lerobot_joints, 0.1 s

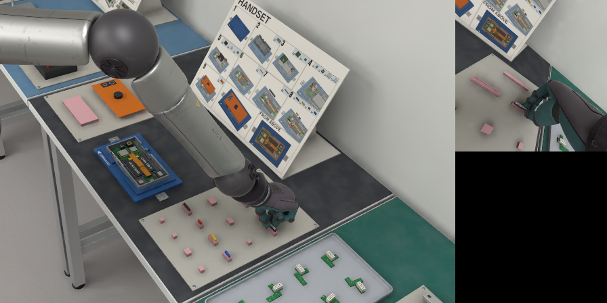R joints 49 83 17 69 -98 -13 51, 594 -313 29, 5 0 -100, 100 -2 5, 0, tips 15 39 125, 25 53 126, 6 54 125, -10 40 63, -21 39 57. Torso joints 865. Base. Camera -64 -952 979, 48 59 -64, 81 -58 7
{"j1.pos": 49.2, "j2.pos": 82.7, "j3.pos": 17.1, "j4.pos": 68.6, "j5.pos": -97.9, "j6.pos": -12.8, "j7.pos": 51.1, "grip.pos": 0, "thumb_x.pos": 14.9, "thumb_y.pos": 38.9, "thumb_z.pos": 124.7, "index_x.pos": 24.7, "index_y.pos": 53.0, "index_z.pos": 125.9, "middle_x.pos": 6.3, "middle_y.pos": 54.3, "middle_z.pos": 125.2, "ring_x.pos": -9.7, "ring_y.pos": 40.3, "ring_z.pos": 63.1, "little_x.pos": -21.3, "little_y.pos": 39.4, "little_z.pos": 56.8, "t1.pos": 864.6, "forward.pos": 0.0, "left.pos": 0.0, "turn_left.pos": 0.0}

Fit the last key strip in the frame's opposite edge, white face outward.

{"j1.pos": 49.0, "j2.pos": 80.0, "j3.pos": 16.5, "j4.pos": 70.8, "j5.pos": -98.0, "j6.pos": -13.0, "j7.pos": 52.3, "grip.pos": 0, "thumb_x.pos": 15.9, "thumb_y.pos": 43.9, "thumb_z.pos": 123.6, "index_x.pos": 23.7, "index_y.pos": 49.7, "index_z.pos": 124.7, "middle_x.pos": 6.2, "middle_y.pos": 53.4, "middle_z.pos": 124.7, "ring_x.pos": -10.4, "ring_y.pos": 41.1, "ring_z.pos": 62.5, "little_x.pos": -21.2, "little_y.pos": 40.1, "little_z.pos": 56.4, "t1.pos": 864.7, "forward.pos": 0.0, "left.pos": 0.0, "turn_left.pos": 0.0}
